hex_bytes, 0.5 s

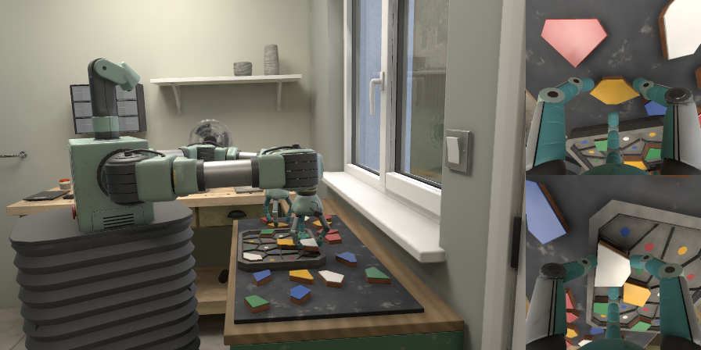R 123 392 1114, 0 100 0, -96 0 30, 52, tips 0 -34 146, 30 17 146, -29 17 146. L 43 410 1426, 0 100 0, 94 0 34, 65, tips 0 40 147, 35 -20 147, -35 -20 147. Base. Camera 456, -1 16 99, 100 4 0

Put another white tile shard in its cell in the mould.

7FD807845800800800BD18008008008008008007EF7F380380E80186B7EC7F37E58A6800800800800800800800800800800800800
